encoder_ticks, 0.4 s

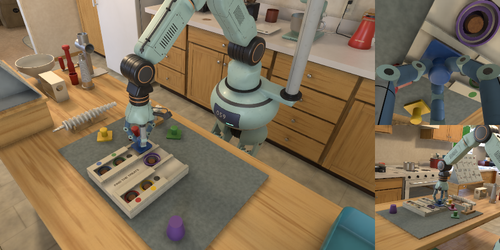R joints 3 29 95 0 45 -5, 523 -29 70, 5 -1 -100, 100 4 5, 19, tips 0 -16 146, 17 9 146, -15 9 146. Torso joints 269. Base. Camera 894 508 626, -59 -53 -61, -68 73 3
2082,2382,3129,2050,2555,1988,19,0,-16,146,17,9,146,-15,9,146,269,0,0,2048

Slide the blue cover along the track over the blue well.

2046,2389,3134,1946,2547,2097,4,0,-14,145,14,8,144,-12,7,144,269,0,0,2048
